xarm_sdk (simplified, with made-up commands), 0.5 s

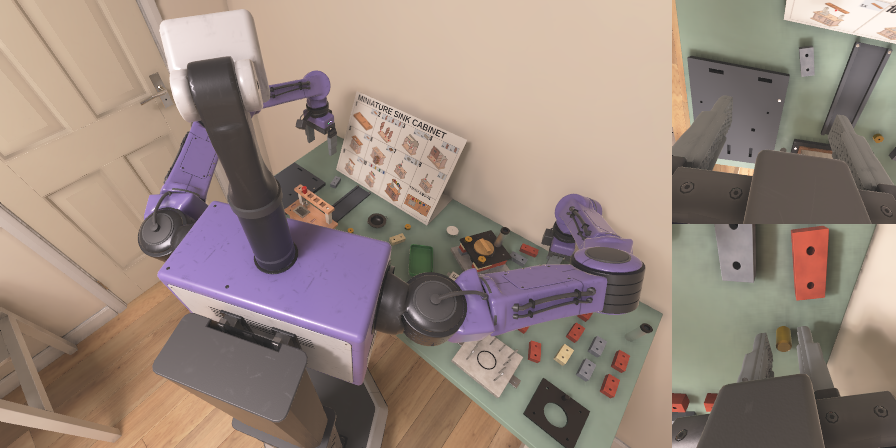R 498 -588 16, -3 -14 -99, 98 -18 0, 27. L 653 175 165, 1 0 -100, -42 -91 0, 94. Base. Camera -181 -202 865, 58 24 -78, 33 -94 -5
right.set_servo_cartesian([497.8, -588.4, 16.0, -179.8, 8.1, 79.9])
right.set_gripper_position(242)
left.set_servo_cartesian([653.2, 175.3, 165.0, -179.8, -0.2, -24.9])
left.set_gripper_position(850)
base.move(0.0, 0.0, 0.0)

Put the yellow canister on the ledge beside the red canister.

right.set_servo_cartesian([497.1, -588.6, 11.2, -179.9, 8.1, 80.2])
right.set_gripper_position(0)
left.set_servo_cartesian([653.1, 175.6, 165.1, -179.8, -0.3, -24.9])
base.move(0.1, 0.0, 0.0)
